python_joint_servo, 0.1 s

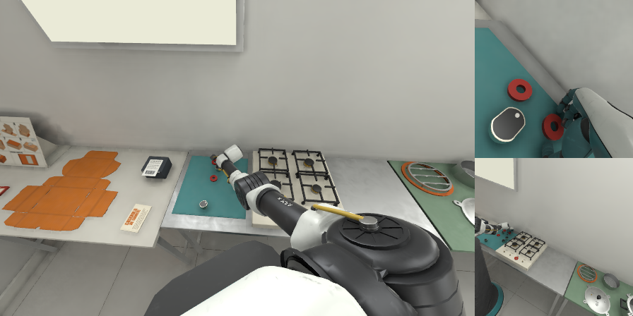R joints 44 0 23 -18 -31 27, 640 -260 6, 0 -1 -100, 97 -26 1, 34, tips 15 13 110, 15 81 112, 6 44 74, -10 40 66, -21 39 59. Torso joints 460. Base. Head -26 49. Camera 62 -37 760, 59 -29 -75, -44 -90 0
arm.servo_j([0.760, 0.006, 0.400, -0.306, -0.545, 0.467])
arm.gripper.move(0.034)
arm.move_thumb(0.015, 0.013, 0.110)
arm.move_index(0.015, 0.081, 0.112)
arm.move_middle(0.006, 0.044, 0.074)
arm.move_ring(-0.010, 0.040, 0.066)
arm.move_little(-0.021, 0.039, 0.059)
torso.move(0.460)
base.move(0.000, 0.000, 0.000)
head.move(-0.451, 0.851)

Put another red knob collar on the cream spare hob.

arm.servo_j([0.778, 0.007, 0.349, -0.321, -0.513, 0.486])
arm.gripper.move(0.027)
arm.move_thumb(0.016, 0.018, 0.107)
arm.move_index(0.016, 0.076, 0.108)
arm.move_middle(0.006, 0.043, 0.074)
arm.move_ring(-0.010, 0.041, 0.066)
